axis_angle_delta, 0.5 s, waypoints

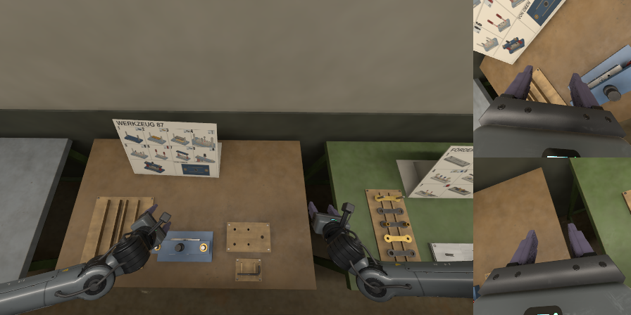R 302 -302 225, 62 -10 -78, -16 -99 0, 58. L 273 273 218, 50 4 -87, -72 -54 -44, 70. Base. Head 0 69. Camera 216 0 953, 36 0 -93, 0 -100 0

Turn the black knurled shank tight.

done
